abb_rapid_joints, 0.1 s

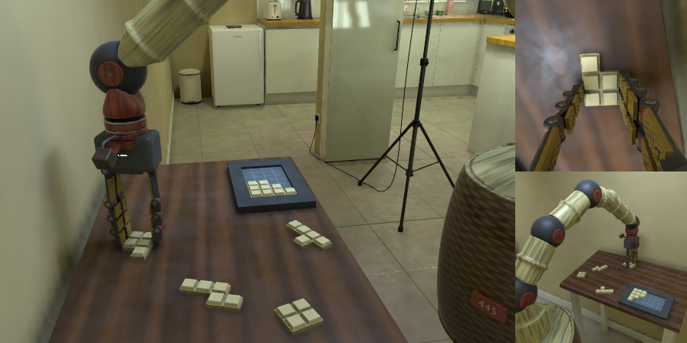R joints 31 47 11 71 0 50 97, 653 -377 25, 0 0 -100, 79 -62 0, 46. Torso joints 223. Camera 825 298 414, -48 -79 -39, -85 52 -1
MoveAbsJ [31.3,47.0,11.4,71.1,0.2,50.0,96.8], vmax, fine, tool0;
g_MoveTo 46.3;
Set_torso [222.6];

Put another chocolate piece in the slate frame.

MoveAbsJ [31.3,46.1,11.2,71.3,0.1,50.9,96.8], vmax, fine, tool0;
g_MoveTo 38.3;
